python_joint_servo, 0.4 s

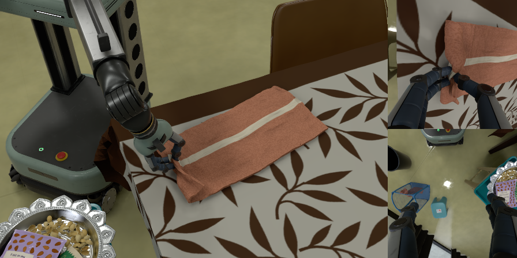R joints -21 104 260 0 -104 -69, 666 72 993, 0 0 -100, 0 100 0, 126, tips 0 -75 146, 12 74 147, -12 74 147. L joints 44 87 256 -21 -91 -80, 464 693 812, -29 21 -93, -76 55 36, 0, tips 0 7 144, 12 -8 145, -12 -9 145. Torso joints 567. Camera 1093 1053 1673, -62 -30 -72, -39 92 -4
right.servo_j([-0.373, 1.810, 0.260, -0.001, -1.810, -1.199])
right.gripper.move(0.126)
right.move_thumb(0.000, -0.075, 0.146)
right.move_index(0.012, 0.074, 0.147)
right.move_middle(-0.012, 0.074, 0.147)
left.servo_j([0.771, 1.518, 0.256, -0.359, -1.581, -1.394])
left.gripper.move(0.000)
left.move_thumb(0.000, 0.007, 0.144)
left.move_index(0.012, -0.008, 0.145)
left.move_middle(-0.012, -0.009, 0.145)
torso.move(0.567)

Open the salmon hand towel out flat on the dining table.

left.servo_j([0.655, 1.471, 0.267, -0.570, -1.604, -1.249])
left.move_thumb(0.000, -0.013, 0.133)
left.move_index(0.012, 0.008, 0.138)
left.move_middle(-0.012, 0.005, 0.138)
